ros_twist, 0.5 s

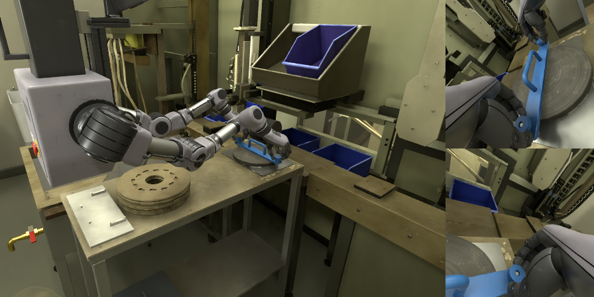R 737 -131 60, 14 1 -99, 74 -66 10, 24, tips 14 25 124, 22 65 125, 5 63 125, -11 40 62, -27 37 56. L 736 125 60, 14 0 -99, -60 79 -8, 24, tips 16 -27 124, 22 -65 125, 5 -67 125, -11 -40 60, -27 -38 54. Base. Camera -131 -846 578, 57 72 -41, 79 -61 2

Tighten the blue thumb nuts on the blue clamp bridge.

right_twist: {linear: {x: -0.002, y: 0.001, z: -0.001}, angular: {x: -0.26, y: 0.01, z: 1.82}}
right_gripper: {position: 0.029}
right_thumb: {thumb_x: -0.001, thumb_y: -0.010, thumb_z: -0.001}
right_index: {index_x: 0.000, index_y: 0.006, index_z: 0.000}
right_middle: {middle_x: 0.000, middle_y: 0.006, middle_z: 0.000}
right_ring: {ring_x: 0.000, ring_y: 0.000, ring_z: 0.000}
right_little: {little_x: 0.000, little_y: 0.000, little_z: 0.000}
left_twist: {linear: {x: 0.001, y: -0.001, z: -0.002}, angular: {x: -0.24, y: 0.01, z: 1.81}}
left_gripper: {position: 0.029}
left_thumb: {thumb_x: 0.000, thumb_y: 0.009, thumb_z: 0.001}
left_index: {index_x: 0.000, index_y: -0.005, index_z: 0.001}
left_middle: {middle_x: 0.000, middle_y: -0.005, middle_z: 0.000}
left_ring: {ring_x: 0.000, ring_y: 0.000, ring_z: 0.000}
left_little: {little_x: 0.000, little_y: 0.000, little_z: 0.000}
cmd_vel: {linear: {x: 0.000, y: 0.000}, angular: {z: 0.000}}
